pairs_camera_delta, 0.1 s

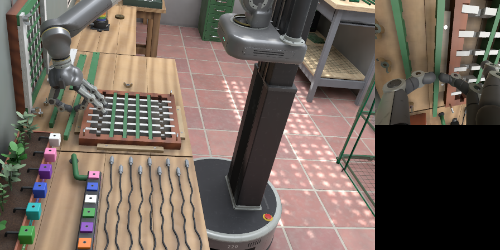R -402 -52 1425, 5 83 55, 100 -8 2, 5, tips 0 -16 158, 30 106 170, 0 12 160, -30 110 168. Base. Camera 1600, 13 -83 -54

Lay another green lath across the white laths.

position x=+33 y=-30 z=-7 rotation rx=+0.3 ry=-1.1 rz=-0.1 grip=-5 thumb thumb_x=+0 thumb_y=+3 thumb_z=-1 index index_x=+0 index_y=-1 index_z=+0 middle middle_x=+0 middle_y=-4 middle_z=-2 ring ring_x=+0 ring_y=-5 ring_z=+3 | base forward=+0 left=+0 turn_left=+0.0
